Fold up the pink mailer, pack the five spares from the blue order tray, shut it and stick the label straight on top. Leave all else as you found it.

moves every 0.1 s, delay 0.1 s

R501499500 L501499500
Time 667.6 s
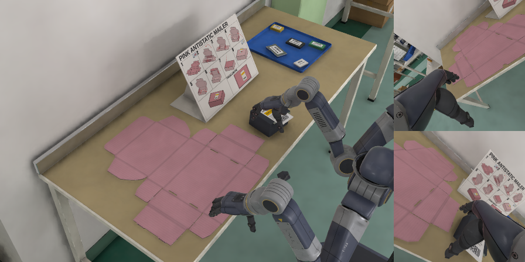C544 R564782552500600500420500560096t515488623i521606624m504606625r487607622l472604602e629789512 L527772439500600500580500440096t515512623i521394624m504394625r487393622l472396602e582783396

R501497500 L501497500
R502492500e500492500 L502491500e500492500
R502484500e501484500 L502483500e501484501
R502477500e500478500 L502477500e500478500
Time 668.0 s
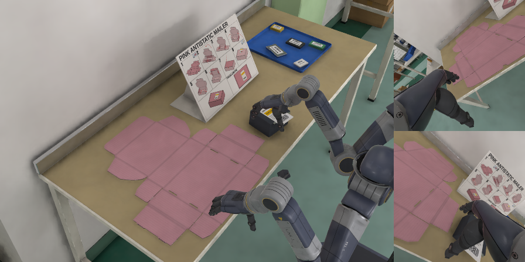C544 R564777552500600500420500560096t515488623i521606624m504606625r487607622l472604602e628785512 L527767439500600500580500440096t515512623i521394624m504394625r487393622l472396602e581779396

R501473500e497476500 L502473501e497475499
R501474501e497476500 L501474500e497476499
R501478501e499478500 L501478500e499479500
R502480500e500480500 L501479500e500480501
